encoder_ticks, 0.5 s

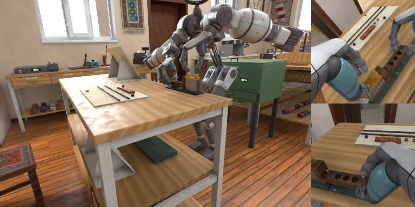R joints 82 5 -79 103 -160 69 -82, 595 372 863, -7 57 -82, 99 11 -1, 26, tips 22 35 153, 30 80 154, 6 81 154. L joints 8 69 30 113 82 -69 -9, 573 545 951, -2 -3 -100, -94 35 1, 32, tips 22 -32 153, 33 -84 155, 9 -85 155. Torso joints 428. Camera 1109 1272 1034, -39 -88 -29, -91 42 -4
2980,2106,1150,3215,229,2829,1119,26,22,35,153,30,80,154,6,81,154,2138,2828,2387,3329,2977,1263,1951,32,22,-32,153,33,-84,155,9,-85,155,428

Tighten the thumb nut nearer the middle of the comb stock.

2980,2106,1150,3216,228,2829,1119,11,25,67,142,29,59,147,6,70,150,2134,2823,2357,3450,2693,1211,2435,32,23,-31,153,33,-85,155,9,-84,154,428
